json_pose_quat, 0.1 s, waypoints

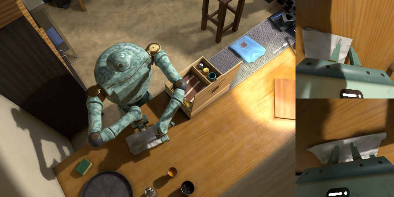R 399 -127 45, 19 -4 -98, 24 97 0, 34. L 538 -57 25, 1 0 -100, 97 -24 1, 28. Base. Camera 1007 -249 1650, -43 16 -89, 60 79 -15
{"right": {"position": [0.399, -0.127, 0.045], "rotation": [0.095, 0.122, 0.988, -0.010], "gripper": 0.034}, "left": {"position": [0.538, -0.057, 0.025], "rotation": [0.002, 0.788, 0.616, 0.004], "gripper": 0.028}, "base": [0.000, 0.000, 0.000]}

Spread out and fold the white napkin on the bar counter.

{"right": {"position": [0.399, -0.127, 0.044]}, "left": {"position": [0.539, -0.057, 0.020]}, "base": [0.000, 0.000, 0.001]}
